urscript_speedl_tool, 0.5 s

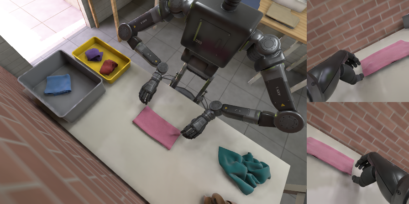R 23 843 400, -22 83 -52, -51 -55 -66, 29, tips 15 25 124, 21 69 125, 4 69 125, -13 70 121, -27 72 109. L 241 843 215, -54 81 -25, 52 55 65, 29, tips 15 -25 125, 21 -69 125, 4 -69 125, -13 -70 121, -28 -72 109. Base. Camera 892, 6 90 42, 100 -7 0

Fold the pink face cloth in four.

speedl(in_tool([0.007, 0.024, -0.072, 0.30, 0.06, -0.29]), a=5) # right
rq_move(148) # right
set_thumb([0.000, -0.012, 0.000]) # right
set_index([0.000, 0.011, 0.000]) # right
set_middle([0.000, 0.011, 0.000]) # right
set_ring([0.000, 0.010, 0.000]) # right
set_little([0.000, 0.009, 0.000]) # right
speedl(in_tool([-0.008, -0.020, -0.087, -0.27, -0.16, 0.05]), a=5) # left
rq_move(154) # left
set_thumb([0.000, 0.007, 0.000]) # left
set_index([0.000, -0.008, 0.000]) # left
set_middle([0.000, -0.009, 0.000]) # left
set_ring([0.000, -0.009, 0.000]) # left
set_little([0.000, -0.008, 0.000]) # left
set_base([0.000, 0.000, 0.000])
